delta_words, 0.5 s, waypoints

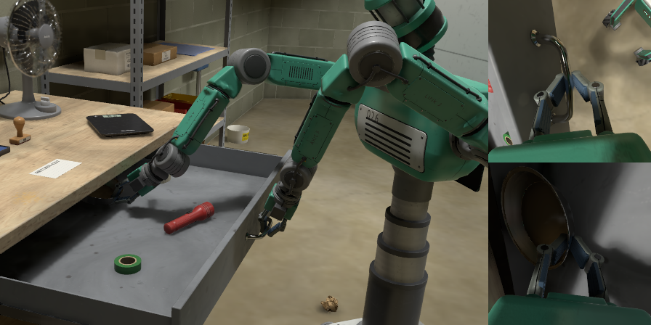R -321 668 1528, -73 65 21, 62 76 -18, 4. L 103 647 1334, -24 90 37, 93 33 -17, 8. Base. Camera 1442, 2 33 94, 100 -7 0

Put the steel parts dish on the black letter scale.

R right 183 up 39 away 26 tipnear 3 tipright 11 close 4 L right 2 ccw 1 close 8 B500500500
